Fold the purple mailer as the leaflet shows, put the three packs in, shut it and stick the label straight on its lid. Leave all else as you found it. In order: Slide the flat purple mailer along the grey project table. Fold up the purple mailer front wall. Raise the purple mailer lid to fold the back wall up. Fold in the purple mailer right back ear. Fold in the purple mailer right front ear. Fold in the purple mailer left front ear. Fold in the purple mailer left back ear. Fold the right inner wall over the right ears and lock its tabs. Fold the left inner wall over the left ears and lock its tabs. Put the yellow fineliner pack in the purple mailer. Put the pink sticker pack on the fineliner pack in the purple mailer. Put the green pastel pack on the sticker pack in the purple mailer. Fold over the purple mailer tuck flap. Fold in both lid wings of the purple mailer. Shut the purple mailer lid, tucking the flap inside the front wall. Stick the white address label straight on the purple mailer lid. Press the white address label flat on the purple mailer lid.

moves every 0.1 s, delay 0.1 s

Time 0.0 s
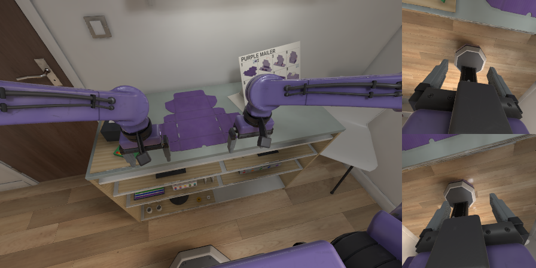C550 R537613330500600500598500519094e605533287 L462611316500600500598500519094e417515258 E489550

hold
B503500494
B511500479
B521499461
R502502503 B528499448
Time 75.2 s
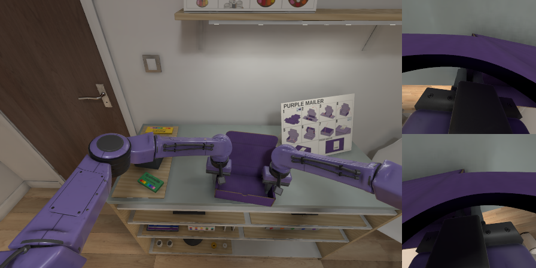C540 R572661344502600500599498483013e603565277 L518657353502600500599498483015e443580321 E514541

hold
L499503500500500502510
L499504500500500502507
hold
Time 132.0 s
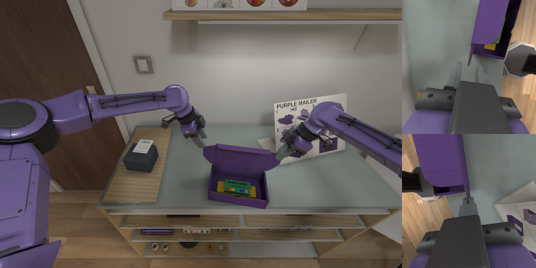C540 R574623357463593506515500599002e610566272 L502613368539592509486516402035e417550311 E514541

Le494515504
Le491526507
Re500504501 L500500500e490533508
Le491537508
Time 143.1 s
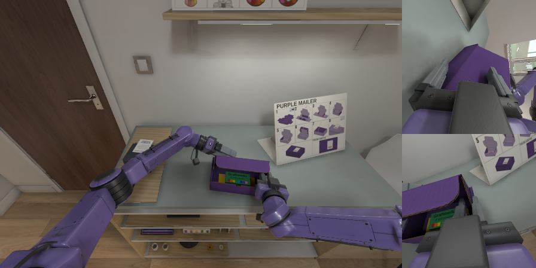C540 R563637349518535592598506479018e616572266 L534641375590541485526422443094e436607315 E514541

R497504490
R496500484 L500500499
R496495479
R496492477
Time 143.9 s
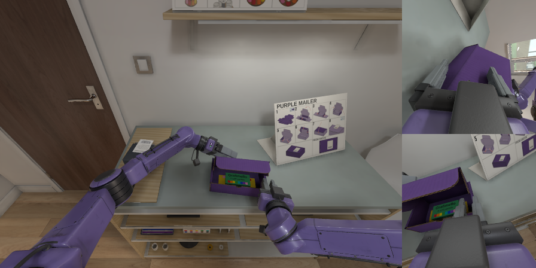C540 R563635338516538591598505480018e620572262 L534641374590541485525422443094e436608315 E514541

R524463481474493502483
R508456482470492502500
R492451485467491502500
R473455492468491502500e480448497
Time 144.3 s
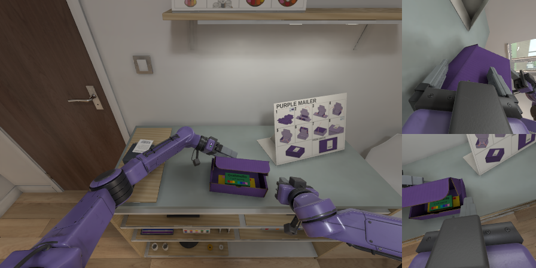C540 R571626333512558580599501485000e626559245 L534641374590541485525422442094e436608315 E514541

R459464500472491502500
R445479510477493502500
R435492518482494502500
R428501523485496502500e443479559
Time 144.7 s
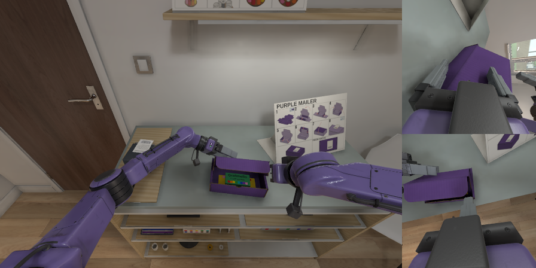C540 R561614332505581559600499494000e619544247 L534641374590541485525422442094e436608315 E514541

R425506525486496501500e440490559
R425507526487496501500e439500557 L500500500
R427508525488496501500e440507551 Le502503499
R445506518491497501500
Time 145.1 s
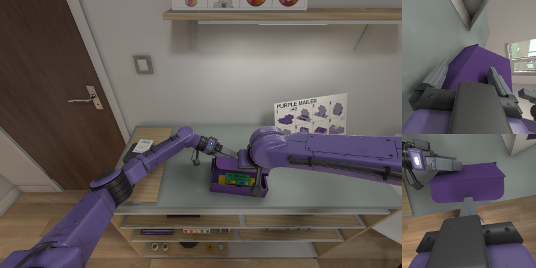C540 R539615339502589545600499498000e601538265 L534641374590541485525422442094e436608315 E514541

R466504510
R486501504
hold
hold
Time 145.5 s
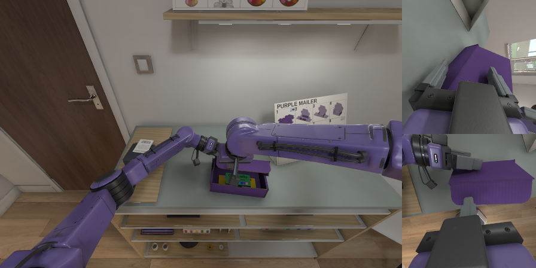C540 R525617344501593537600499500000e589540274 L534641374590541485525422443094e437608314 E514541

hold
hold
hold
R500506495500498500500
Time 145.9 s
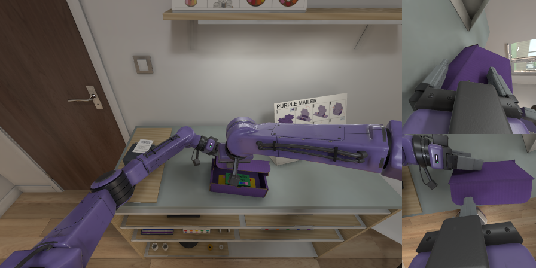C540 R525616344500593538600500501000e589540274 L534641374590541485525422443094e437608314 E514541

R500513491500497500500 L500500499500500500500
R499521487 L498500496496497501500
R498526485 L497500493493494501500
R498528485e501507504 L496500492497496501500
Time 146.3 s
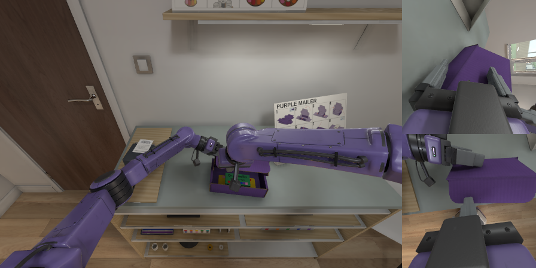C540 R525619342499593538600500503000e589541274 L534641374590541485526422443094e436609314 E514541

R497527486 L497500493503499499500
R498527487 L498501494510504498500
R499527490 L500503495513506498495
R500526496 L500503495513506498500
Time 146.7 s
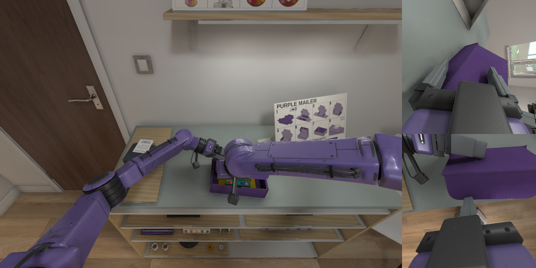C540 R524629337499593538600500503000e589542276 L533641372591540487526423442094e432610313 E514541

R501524503 L500504496510505499500
R501521508e498514509 L500503497508503499500
R502517511 L500503498506503500497
R502513512 L500503498505503500500
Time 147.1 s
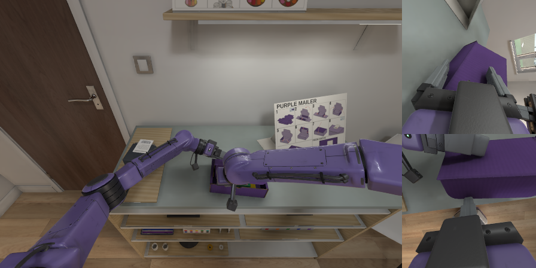C540 R524637338499593538600500503000e588545278 L533642371591540488522429433086e431611313 E514541

R502510512 L500504498505503500500
R502509512 L500504498505502500500
R502507511 L499505497505502500500
R502507509 L499504498505503500500
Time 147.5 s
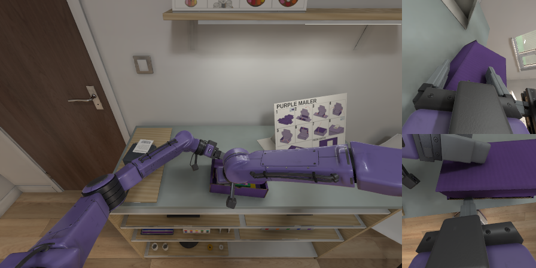C540 R525640341499593537600500503000e587549280 L533642371591540488520432429086e431611313 E514541

R501506506 L499504498506503500496
R501505503 L499504498507504500500
R500504501 L499505498508504500495
R500503499 L500505498509504500500
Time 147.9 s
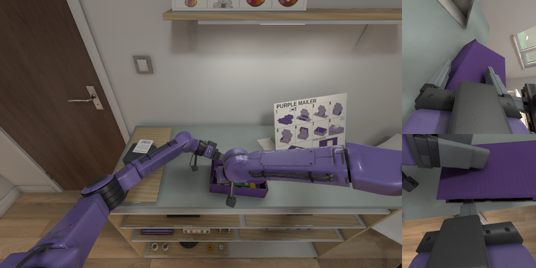C540 R525642343499593537600500503000e587550281 L533643370591540488518436425080e430612312 E514541

R500503498 L500506498509504500500
hold
L500504499504502500500
hold
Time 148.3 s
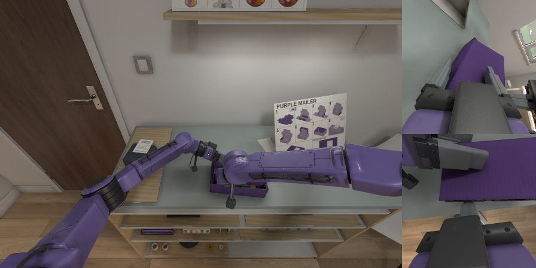C540 R525643342499593537600500503000e587550281 L533643370591540488515442420080e430612312 E514541

L500503499501501500497
Le502504498
L499503500501501501500
hold
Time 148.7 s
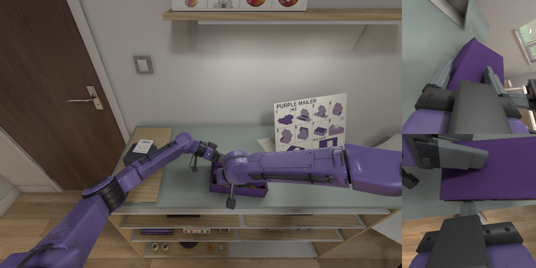C540 R525643342499593537600500503000e587550281 L534643370591540488514443419077e431613312 E514541

hold
hold
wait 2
R498491490
R499484479500498500500e510487489 L499504499502501500500
